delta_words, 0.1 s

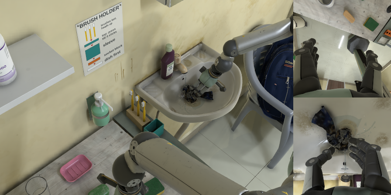R 275 1202 1128, -32 91 25, -59 2 -81, 36, tips 0 -28 145, 23 26 146, 0 26 147, -23 26 146. L -30 921 383, 0 100 0, 53 0 85, 126, tips 0 76 145, 23 -74 147, 0 -74 147, -23 -74 147. Base. Camera 1259, 1 75 66, 100 -1 0

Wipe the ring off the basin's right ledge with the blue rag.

R right 2 down 8 near 6 tipnear 2 cw 7 tipright 2t500500500i500500500m500500500r500500500 L right 0
